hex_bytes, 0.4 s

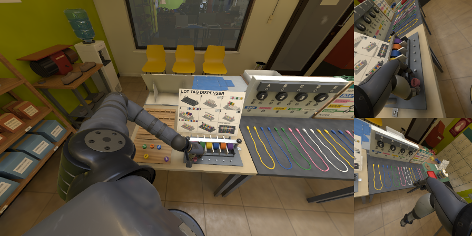R 524 177 71, 0 100 0, 72 0 69, 96, tips 15 -12 123, 21 106 124, 4 106 125, -13 107 122, -28 104 102. L 108 655 315, 0 100 0, -96 0 -29, 19, tips 15 -23 124, 16 -70 126, 7 -44 72, -10 -41 63, -21 -39 57. Base. Head 46 45. Camera 682, 0 71 70, 100 0 0

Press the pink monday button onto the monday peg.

8008008008008008000008008008008008008008008008008008008008008008007FD81A742800800800CC98008008008008008008007FF80C8017FE80F7FC802812800800800800800
